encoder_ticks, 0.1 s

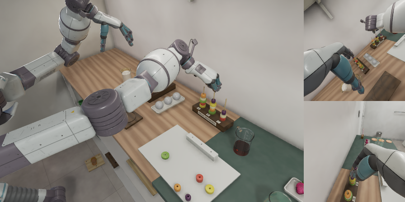R joints 129 2 -96 44 -127 87 -53, 1066 -15 203, 46 11 -88, 25 -97 0, 4, tips 22 40 153, 24 76 155, 9 54 89. L joints 114 50 -38 112 68 -112 45, 689 274 398, 0 0 -100, -100 0 0, 119, tips 22 14 152, 30 -130 154, 6 -130 154. Torso joints 363. Base. Camera 584 -700 756, 19 78 -60, 94 -32 -11
3511,2076,958,2547,604,3036,1450,4,22,40,153,24,76,155,9,54,89,3340,2612,1620,3320,2821,770,2555,119,22,14,152,30,-130,154,6,-130,154,363,0,0,2048

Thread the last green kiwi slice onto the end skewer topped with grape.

3510,2076,958,2546,604,3036,1450,24,21,20,156,22,99,157,9,54,92,3340,2612,1620,3320,2821,771,2555,119,22,14,152,30,-130,154,6,-130,154,363,0,0,2048
